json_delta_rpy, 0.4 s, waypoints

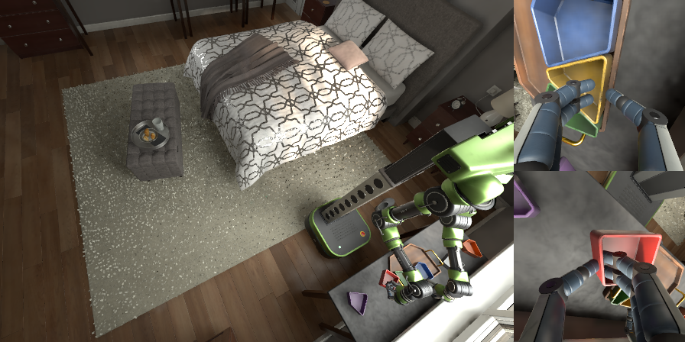R 431 -299 836, -20 24 -95, -60 73 31, 0, tips 0 -8 144, 12 8 146, -12 7 146. L 539 -59 780, -33 0 -94, 94 2 -33, 14, tips 0 17 145, 12 -14 146, -12 -15 146. Base. Camera 40 -1087 2152, -40 28 -87, 44 89 9

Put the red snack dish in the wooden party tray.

{"right": {"position": {"x": 3.3, "y": 85.4, "z": 11.5}, "rotation": {"roll": 0.7, "pitch": 0.6, "yaw": -28.1}, "thumb": {"thumb_x": 0.0, "thumb_y": 28.9, "thumb_z": -18.5}, "index": {"index_x": 0.0, "index_y": -24.2, "index_z": -13.8}, "middle": {"middle_x": 0.0, "middle_y": -25.0, "middle_z": -14.8}}, "left": {"position": {"x": -0.7, "y": 95.0, "z": 28.3}, "rotation": {"roll": -0.5, "pitch": -0.1, "yaw": 25.9}, "grip": 0.16, "thumb": {"thumb_x": 0.0, "thumb_y": 2.3, "thumb_z": 0.6}, "index": {"index_x": 0.0, "index_y": -3.4, "index_z": 0.0}, "middle": {"middle_x": 0.0, "middle_y": -3.8, "middle_z": 0.0}}, "base": {"forward": 0.1, "left": -0.1, "turn_left": 0.0}}
